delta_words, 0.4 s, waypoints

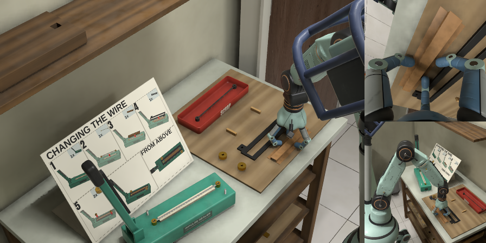R 290 1199 1216, -1 100 -1, -75 0 66, 46, tips 0 -31 132, 27 16 132, -27 16 133. Base. Camera 1214, -3 67 74, 100 4 0

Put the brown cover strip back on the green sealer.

R down 6 tipaway 0 close 5t500505500i496497500m504497500 B500500500
